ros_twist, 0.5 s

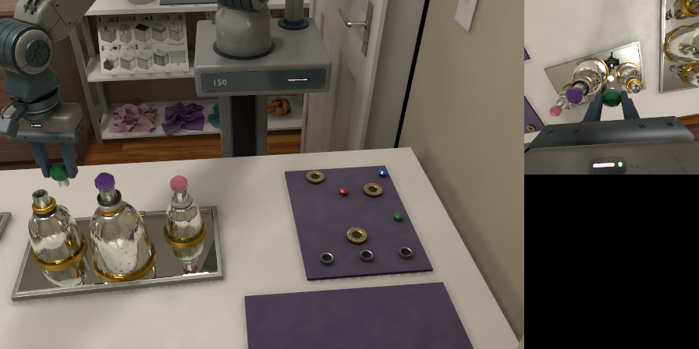R 617 -340 234, 0 0 -100, -12 -99 0, 32. Base. Camera 1304 -46 769, -77 6 -63, 7 100 0

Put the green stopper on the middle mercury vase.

twist: {linear: {x: 0.001, y: -0.010, z: -0.023}, angular: {x: 0.00, y: 0.00, z: 0.00}}
gripper: {position: 0.000}
cmd_vel: {linear: {x: 0.000, y: 0.000}, angular: {z: 0.000}}
